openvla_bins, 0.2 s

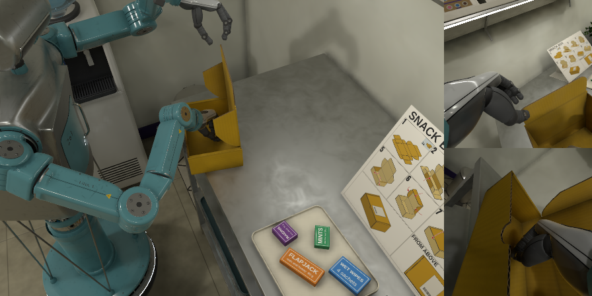R -18 -33 1295, 40 67 63, 39 -74 55, 0, tips 9 44 122, 19 41 121, 5 52 126. L -14 -304 1136, 31 84 44, -95 31 9, 26, tips 15 -26 124, 21 -67 125, 4 -67 125. Base. Camera 1788, -8 -68 -73

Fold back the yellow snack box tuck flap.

128 128 128 128 128 128 0 128 127 129 128 128 128 128 128 128 134 143 122 148 127 122 71 128 128 128 128 128 128 128 128 128 128 128 128
